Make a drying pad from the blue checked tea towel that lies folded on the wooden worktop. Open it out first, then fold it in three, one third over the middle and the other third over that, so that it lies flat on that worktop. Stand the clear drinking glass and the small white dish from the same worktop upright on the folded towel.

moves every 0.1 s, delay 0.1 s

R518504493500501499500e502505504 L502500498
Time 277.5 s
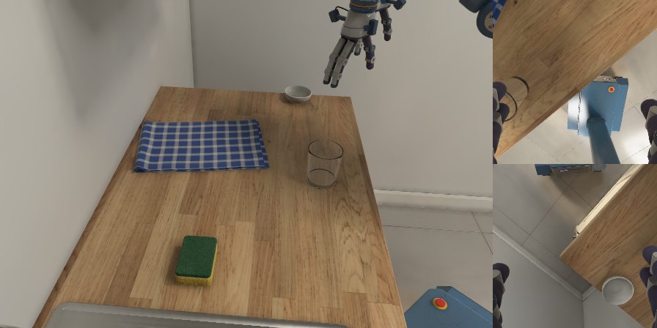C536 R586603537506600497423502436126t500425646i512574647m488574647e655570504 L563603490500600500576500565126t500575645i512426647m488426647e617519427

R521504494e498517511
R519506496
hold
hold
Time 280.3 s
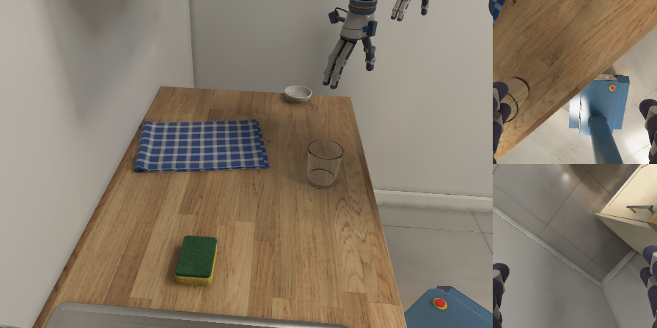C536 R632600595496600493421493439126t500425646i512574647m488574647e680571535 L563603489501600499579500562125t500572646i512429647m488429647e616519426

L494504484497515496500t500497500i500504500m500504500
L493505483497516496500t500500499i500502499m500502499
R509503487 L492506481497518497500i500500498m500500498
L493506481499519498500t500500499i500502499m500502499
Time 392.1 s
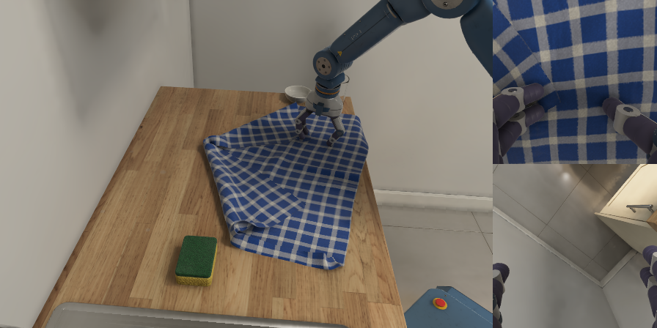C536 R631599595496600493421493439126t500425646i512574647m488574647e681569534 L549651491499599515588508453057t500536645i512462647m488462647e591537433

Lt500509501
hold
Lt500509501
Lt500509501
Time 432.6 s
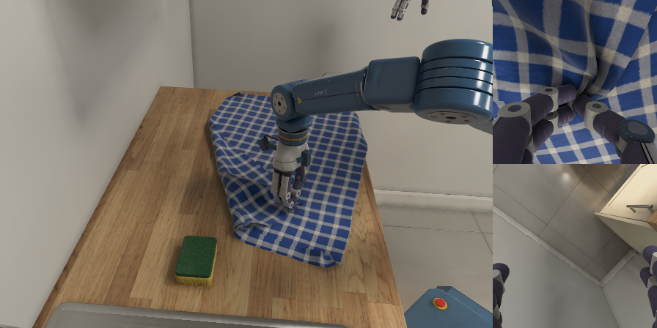C536 R631599595496600493421493439126t500425646i512574647m488574647e681569534 L525650427504599489566506575000t500507646i512494647m488494647e572556374

L496482493i500510496
hold
hold
hold
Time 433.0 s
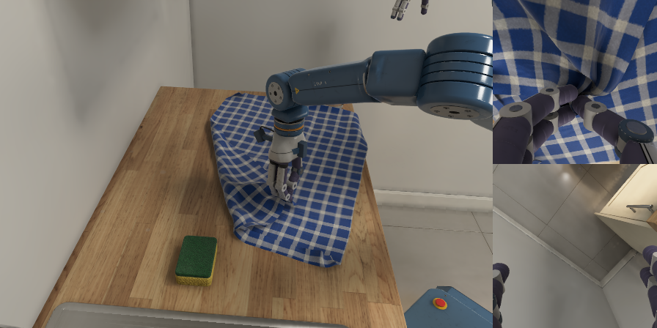C536 R631599595496600493421493439126t500425646i512574647m488574647e681569534 L523645427504599489566506575000t500506646i512495647m488494647e573554374

hold
L495486493
L486473493
L476465493500500501500
L467465493499500502500
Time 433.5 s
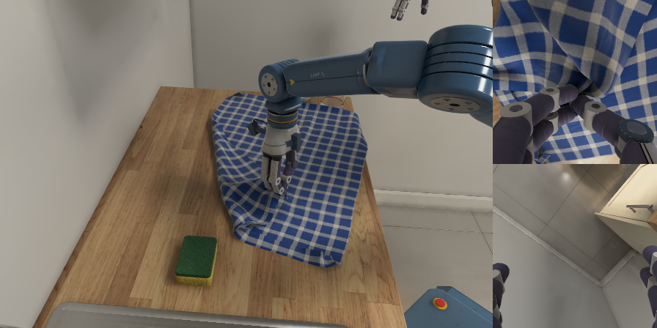C536 R631599595496600493421493439126t500425646i512574647m488574647e681569534 L518638426504599489566506575000t500507646i512495647m488494647e574552376

L459468492500500504500
L455474492502500507500
L453480490506500510500
L453485489509500512500
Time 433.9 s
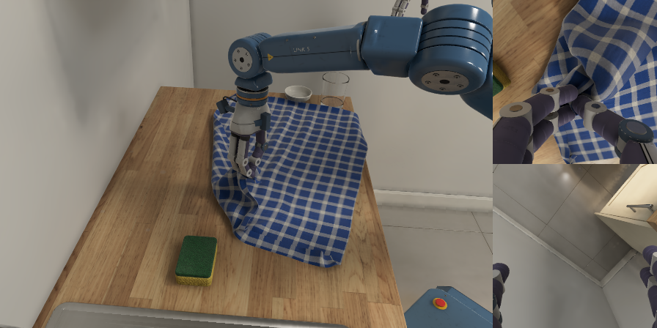C536 R631599595496600493421493439126t500425646i512574647m488574647e681569534 L499626425497600491566509574000t500506646i512495647m488494647e573549386

L454491488509500515500
L455497489508500517500
L455504490507500517500
L454509490508500518500
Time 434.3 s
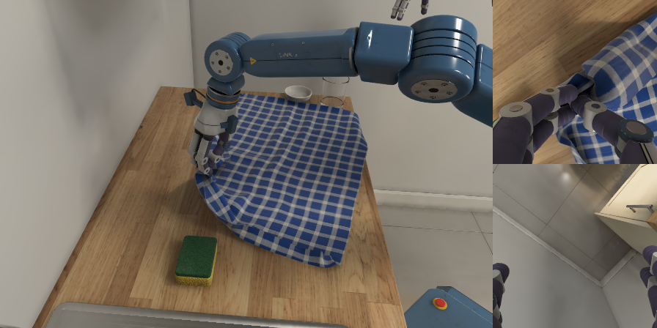C536 R631599595496600494421493439126t500425646i512574647m488574647e681569534 L478624422477597503565513575000t500506646i512495647m488494647e570553388

L459514490506500519500
L464518490504499519500
L468522491502499520500
L471527492500499520500
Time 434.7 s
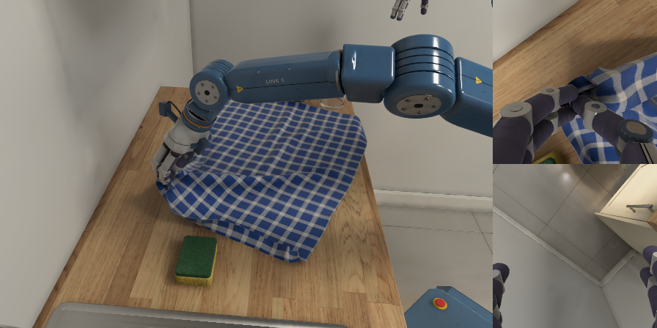C536 R631599595496600493421493439126t500425646i512574647m488574647e681569534 L459630421454588510561523576000t500506646i512495647m488494647e566560390

L474533493497498518500
L477536493494496515500
L484532495493496512500
L493524496494497509500
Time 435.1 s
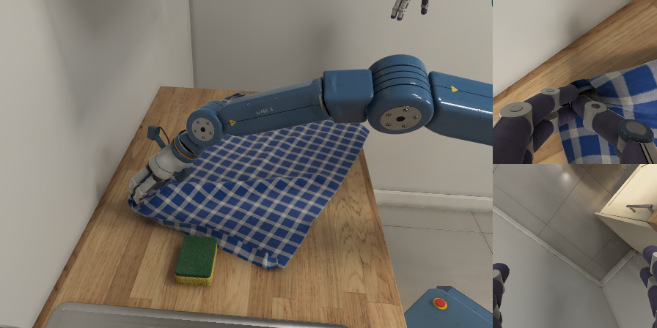C536 R631599595496600494421493439126t500425646i512574647m488574647e681569534 L445643419435576504551540576000t500506646i512495647m488494647e562571396

L502511496
L507503494499499502500
L509498495
hold
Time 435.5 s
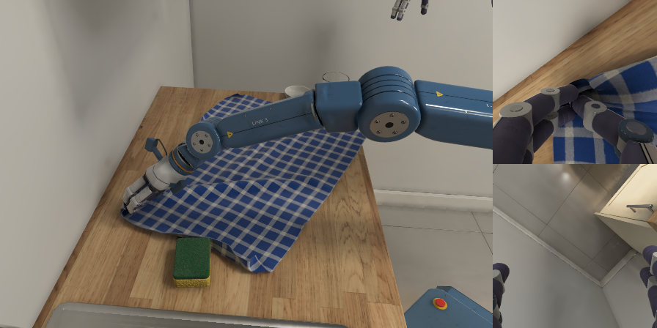C536 R631599595496600493421493439126t500425646i512574647m488574647e681569534 L442648419431572500548546575000t500506646i512495647m488494647e561578401

hold
hold
L510497495
L511497495
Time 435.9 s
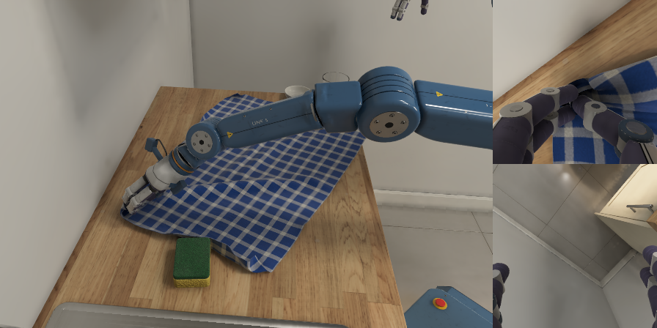C536 R631599595496600493421493439126t500425646i512574647m488574647e681569534 L442648419431572500548546575000t500506646i512495647m488494647e561578402

hold
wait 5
Lt500488494m500509496
Lt500496497i500502498m500503498
Lt500511499i500487499m500488499
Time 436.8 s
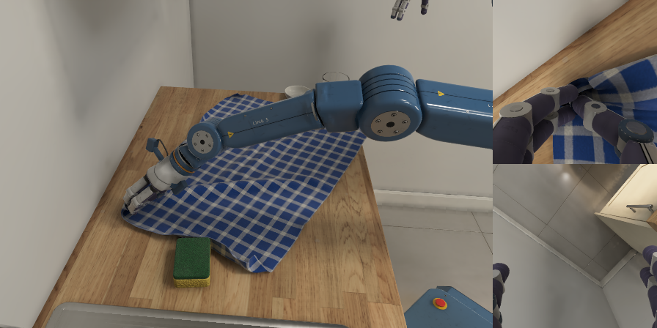C536 R631599595496600493421493439126t500425646i512574647m488574647e681569534 L443648419431572500548546575000t500506646i512495647m488494647e561577401

Lt500523500i500476500m500478500
Lt500525500i500476500m500476500
Lt500516500m500484500
hold
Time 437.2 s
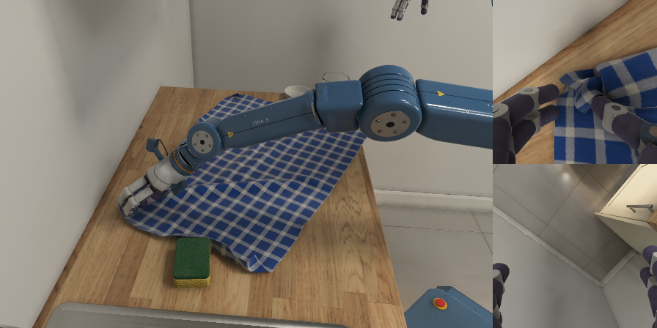C536 R631599595496600493421493439126t500425646i512574647m488574647e681569534 L443648419431572500548546575037t500528646i512474647m488474647e561577401

hold
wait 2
L508497496499499501500
L504496494495498506500
L500492493492496511500
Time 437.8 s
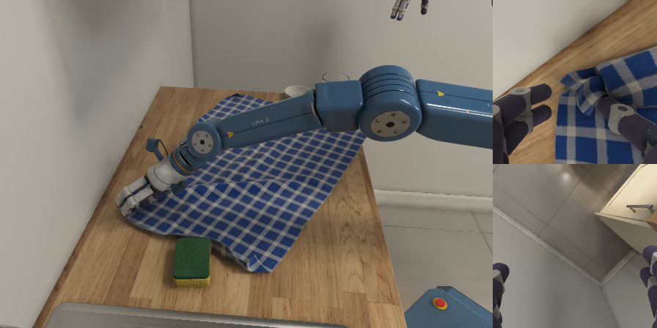C536 R631599595496600493421493439126t500425646i512574647m488574647e681569534 L443648419431572500548546575045t500531646i512469646m488469647e561577401

L500479493491496511500
L504467493492498507500
L515469489491502500500
L526480485489505493500
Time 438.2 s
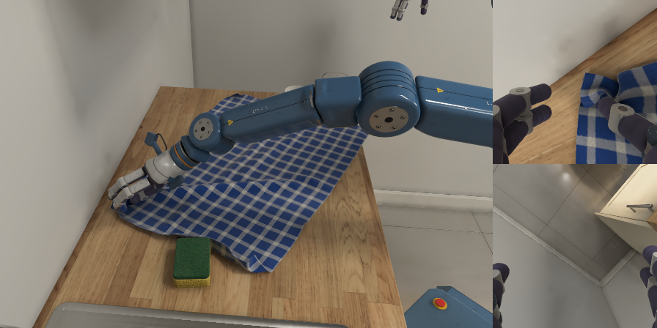C536 R631599595496600493421493439126t500425646i512574647m488574647e681569534 L439641418423562490539559571045t500531646i512469646m488469647e561575403

L531490483489507489500
L532496483489508487500
L531498484489508487500
L531497484489508487500
